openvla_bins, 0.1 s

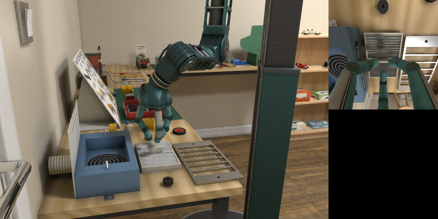R -25 75 844, 0 95 31, 95 9 -29, 28, tips 0 -22 153, 19 11 153, -19 11 152. Base. Camera 401, 0 -95 -30

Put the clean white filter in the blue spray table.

128 135 130 128 128 128 41 128 130 127 125 127 128 130 127 127 128 128 128
